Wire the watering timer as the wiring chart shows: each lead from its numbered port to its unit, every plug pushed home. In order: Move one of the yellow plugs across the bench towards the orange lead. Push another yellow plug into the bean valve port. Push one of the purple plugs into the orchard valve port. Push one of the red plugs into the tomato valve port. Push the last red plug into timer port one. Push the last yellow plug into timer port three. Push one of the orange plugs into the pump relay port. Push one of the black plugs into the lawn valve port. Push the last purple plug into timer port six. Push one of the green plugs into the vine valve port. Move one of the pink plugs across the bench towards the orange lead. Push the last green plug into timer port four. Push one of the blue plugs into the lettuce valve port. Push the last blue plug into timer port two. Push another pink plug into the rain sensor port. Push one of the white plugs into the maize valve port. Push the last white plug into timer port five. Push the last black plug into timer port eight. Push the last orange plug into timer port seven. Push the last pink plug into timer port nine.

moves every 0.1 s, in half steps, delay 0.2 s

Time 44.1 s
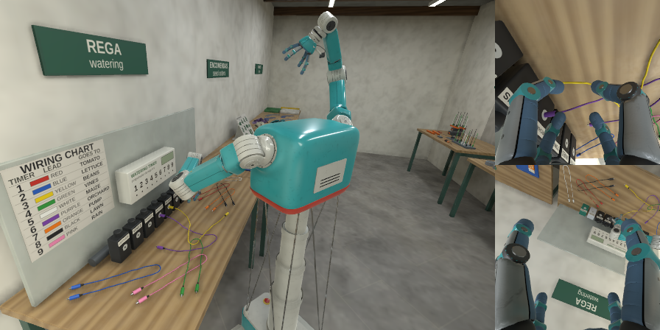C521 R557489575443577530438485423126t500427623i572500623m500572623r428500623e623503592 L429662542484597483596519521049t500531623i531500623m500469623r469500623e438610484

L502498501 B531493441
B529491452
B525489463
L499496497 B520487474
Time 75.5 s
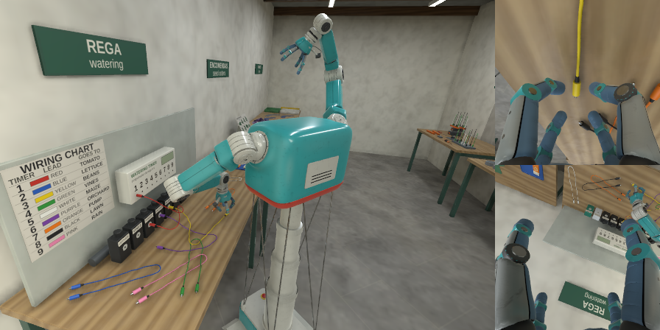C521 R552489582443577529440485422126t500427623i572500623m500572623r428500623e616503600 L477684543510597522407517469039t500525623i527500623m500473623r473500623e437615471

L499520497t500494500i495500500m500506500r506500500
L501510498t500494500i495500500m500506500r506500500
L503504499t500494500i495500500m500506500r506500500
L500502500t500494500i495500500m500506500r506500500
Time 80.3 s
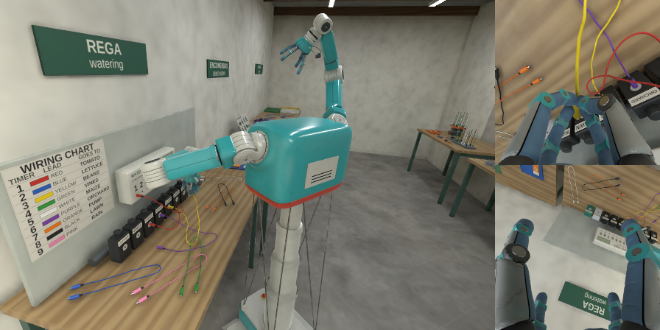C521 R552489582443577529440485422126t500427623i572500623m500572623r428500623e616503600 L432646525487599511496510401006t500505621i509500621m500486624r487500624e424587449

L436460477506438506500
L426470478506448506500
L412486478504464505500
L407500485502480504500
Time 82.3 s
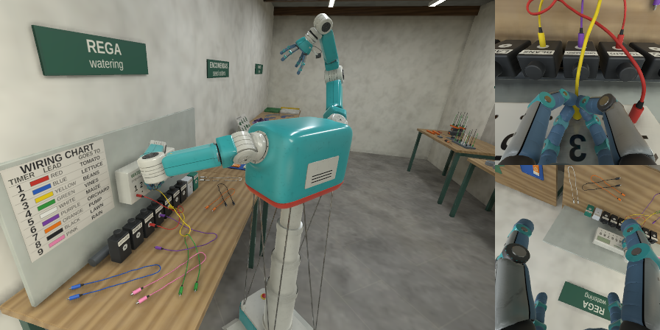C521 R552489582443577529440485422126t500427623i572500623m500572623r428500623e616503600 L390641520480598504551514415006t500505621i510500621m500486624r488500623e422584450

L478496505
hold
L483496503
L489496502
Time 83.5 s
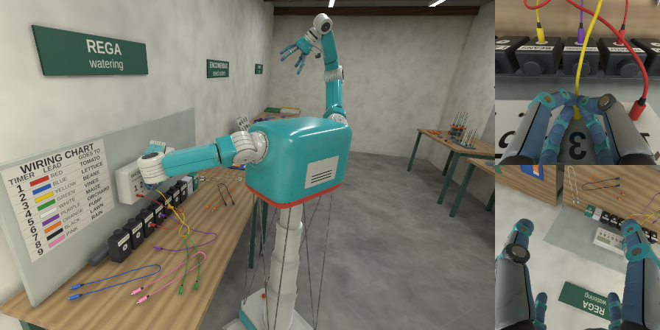C521 R552489582443577529440485422126t500427623i572500623m500572623r428500623e616503600 L389641520478597505551515415006t500505621i509500621m500486624r488500623e422584449

Lt500517502i514500501m500492498r490500499
Lt500521503i522500503m500483500r481500500
Lt500522504i524500504m500481501r480500501
Lt500515501i514500502m500480501r486500501
Lt500507500i505500500m500484500r490500500
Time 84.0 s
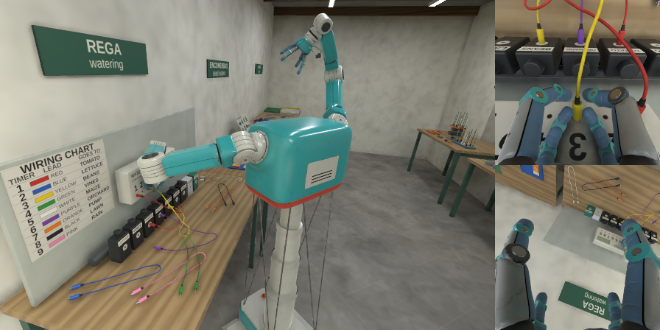C521 R552489582443577529440485422126t500427623i572500623m500572623r428500623e616503600 L390641520478597505551515415039t500527623i529500623m500475623r472500623e423584449

Lm500486500
Lr495500500
L492492502m500489500
L500484500
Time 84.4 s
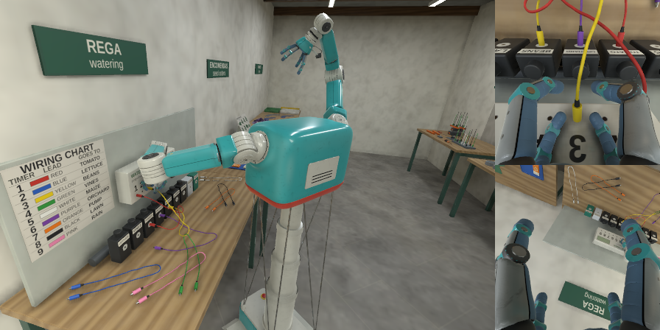C521 R553489581443577529440485422126t500427623i572500623m500572623r428500623e616503600 L390641520478597505550516415050t500531623i531500623m500468623r468500623e423584449

L514470497r497500501
L537454491r500500501
L563440484m500501500r503500500
L586438478501494498500m500507500e500458471
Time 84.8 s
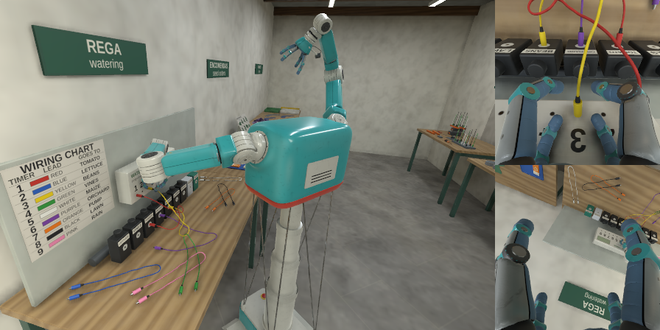C521 R552489582443577529440485422126t500427623i572500623m500572623r428500623e616503600 L394636519478597505551516415058t500531623i531500623m500460623r465500623e422581447

L605448475502488497500m500508500r503500499e503468471
L614466476501476496500m500506500r502500500e502484482
L611484477500460493500
L582494484501448491500
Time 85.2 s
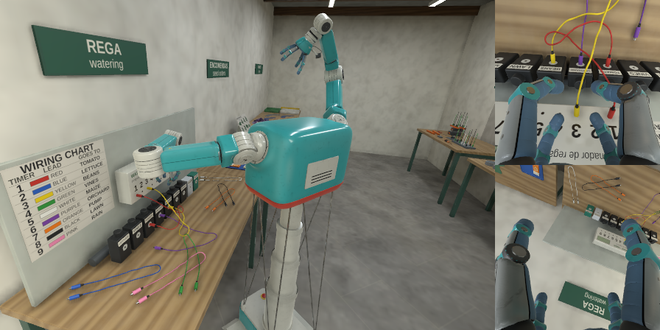C521 R552489582443577529440485422126t500427623i572500623m500572623r428500623e616503600 L418626514478598503562516423051t500531623i531500623m500467623r468500623e423575441

L537502495499440490500
L503502502498440492500
L494502506500448493500
L503500502501462496500
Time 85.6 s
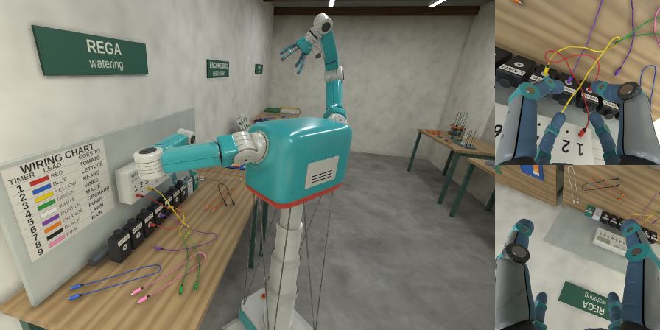C521 R552489582443577529440485422126t500427623i572500623m500572623r428500623e616503600 L425626513484599496587512452050t500531623i531500623m500468623r469500623e422578444

L521498497498476499500
L525496495500488500500
L514498497500496500500
L504498498
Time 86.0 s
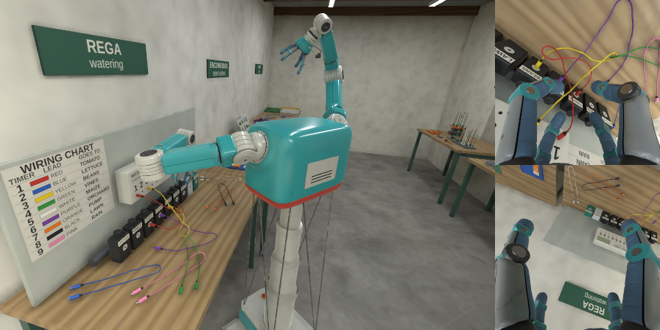C521 R552489582443577529440485422126t500427623i572500623m500572623r428500623e616503600 L428627513486599493595511471050t500531623i531500623m500468623r469500623e422580446

hold
hold
B501500496
B503500485
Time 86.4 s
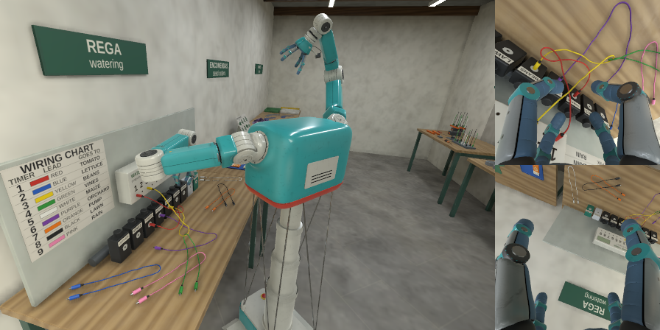C521 R552489582443577529440485422126t500427623i572500623m500572623r428500623e616503600 L428627513486599493595511471050t500531623i531500623m500468623r469500623e422580446

B506500467
R503498499 L501496503 B508499451
R503498502 B510498440
B512497433
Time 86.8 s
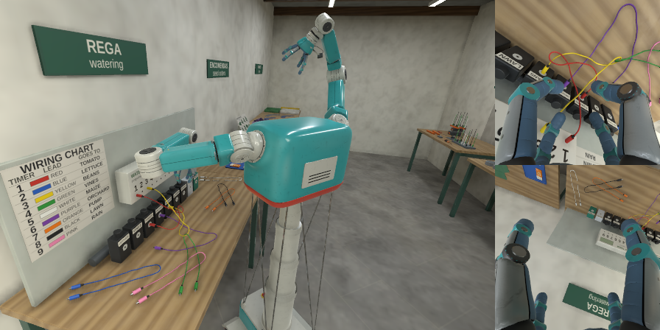C521 R557489583446577534434485427126t500427623i572500623m500572623r428500623e622503597 L428627525486599494592511463050t500531623i531500623m500468623r469500623e417580459

L500498500 B513495433
B513493439
B511492451
B508490466
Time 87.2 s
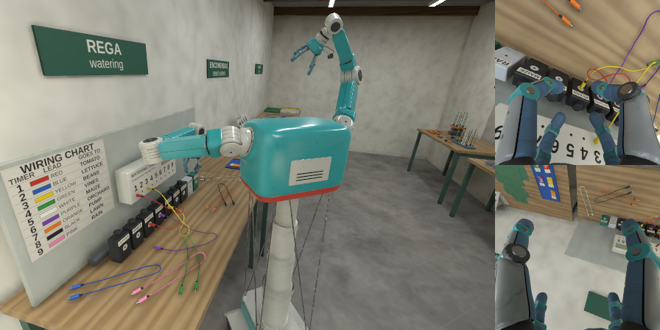C521 R571489586454577545419485443126t500427623i572500623m500572623r428500623e637503585 L432627556485599497582511444050t500531623i531500623m500468623r469500623e407580494

B505488481
L501496496 B502487493
R501496496 L499496494
hold
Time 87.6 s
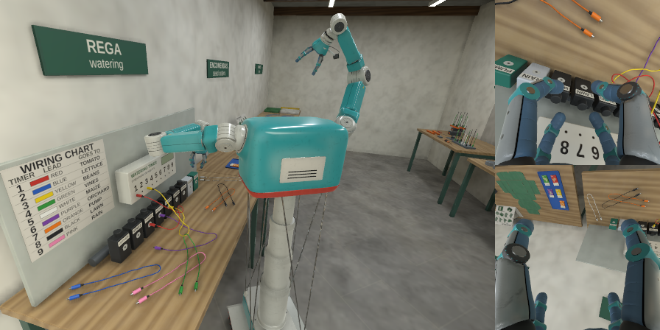C521 R575489588458577548415485449126t500427623i572500623m500572623r428500623e642503581 L435627568485599498578511438050t500531623i531500623m500468623r469500623e405580508

hold
hold
hold
L511506498500490500500 B500500500
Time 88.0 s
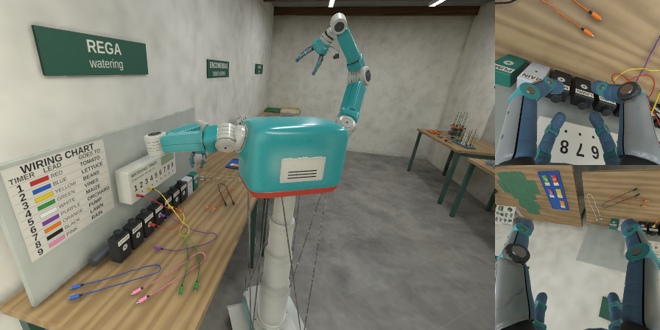C521 R575489587458577548415485449126t500427623i572500623m500572623r428500623e641503581 L435627568485599498578511438050t500531623i531500623m500468623r469500623e405580508

L519518496498478499500e502506511
L521540497498466499500e505508515
L521558497497458501500
R502496494 L520576494497450501500
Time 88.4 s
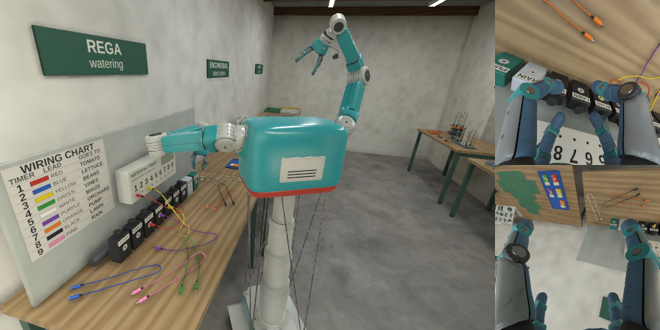C521 R575489588457577548415485449126t500427623i572500623m500572623r428500623e641503582 L438634568486599495588510454050t500531623i531500623m500468623r469500623e406581510

L519590496496446502500
L520598499496444502500
L520598499496446502500
L519594496495446504500
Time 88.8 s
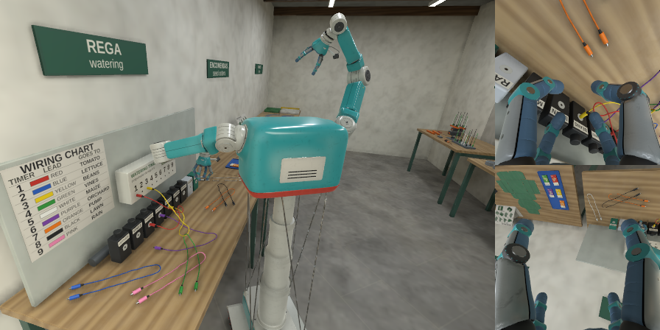C521 R575489587457577548415485449126t500427623i572500623m500572623r428500623e641503581 L442651567488598488599511487050t500531623i531500623m500468623r469500623e410594513

L520588494496448507500
L522574495496454507500
R501498498 L521558497497462505500
L517544497499474504500
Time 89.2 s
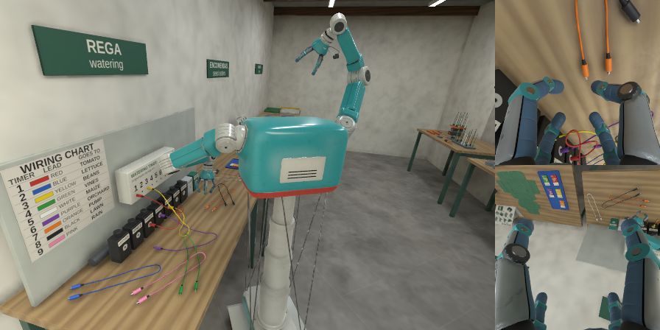C521 R575489587457577548415485449126t500427623i572500623m500572623r428500623e641503581 L446670566490597480596515524050t500531623i531500623m500468623r469500623e417607515

L514532497499484504500
L508516498
L504504498500498500500
hold
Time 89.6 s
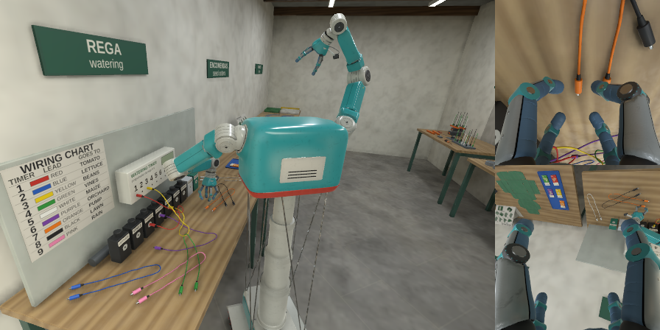C521 R575489587457577548415485449126t500427623i572500623m500572623r428500623e641503581 L449678566491597477591518537050t500531623i531500623m500468623r469500623e421613515

hold
L498498499t500496500i496500500m500503500r504500500
L498516499500502500500m500504500r505500500
L499534497500504500500t500496500i496500500r505500500
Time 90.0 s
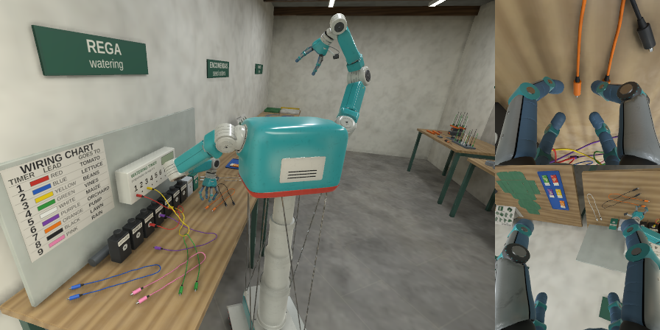C521 R575489587458577548415485449126t500427623i572500623m500572623r428500623e641503581 L449679566491597478591517537049t500531623i531500623m500469623r469500623e421613515

L502540497t500496500i496500500m500504500r505500500
L501534498t500496500i496500500m500504500r505500500
L500524500t500496500i496500500m500504500r505500500
L499514497t500496500i496500500m500504500r505500500
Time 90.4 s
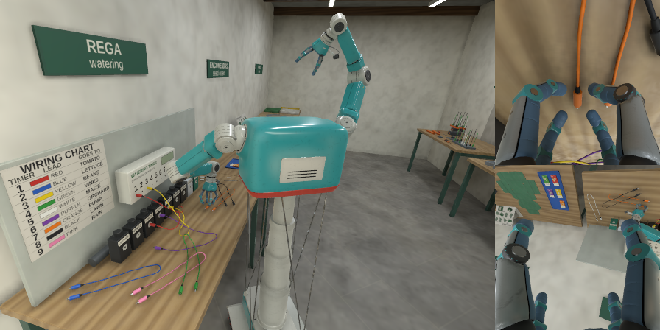C521 R575489587458577548415485449126t500427623i572500623m500572623r428500623e642503581 L449687566491597477592517535038t500525623i526500623m500473623r475500623e424616516

L501506498t500496500i496500500m500504500r505500500
L500502500t500496500i496500500m500504500r505500500
L500500500t500496500i496500500m500504500r505500500
L499502497t500496500i496500500m500504500r506500499
